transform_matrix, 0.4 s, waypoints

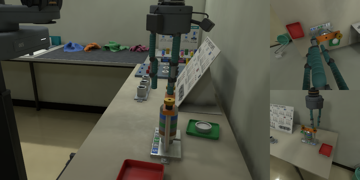R 637 -116 227, -1 1 -100, -46 89 1, 44. Base. Camera 658 -694 429, -17 92 -36, 98 18 1
matrix: -0.889 -0.458 -0.011 0.637 -0.459 0.889 0.006 -0.116 0.007 0.010 -1.000 0.227; gripper: 0.044
base: 0.000 0.000 0.000

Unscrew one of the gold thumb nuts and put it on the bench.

matrix: -0.971 -0.239 0.000 0.648 -0.239 0.971 0.002 -0.111 -0.001 0.002 -1.000 0.214
